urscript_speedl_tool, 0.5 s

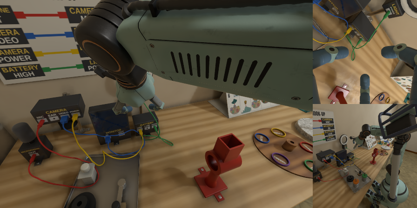R -50 222 337, -1 80 60, 80 -35 48, 59, tips 0 -37 139, 32 19 139, -32 19 139. Base. Camera 487, 0 56 83, 100 0 0

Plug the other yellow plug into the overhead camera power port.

speedl(in_tool([-0.097, 0.155, -0.009, -0.10, 0.00, 0.14]), a=5)
rq_move(149)
set_thumb([0.000, 0.000, 0.000])
set_index([0.000, 0.000, 0.000])
set_middle([0.000, 0.000, 0.000])
set_base([0.000, 0.000, 0.000])
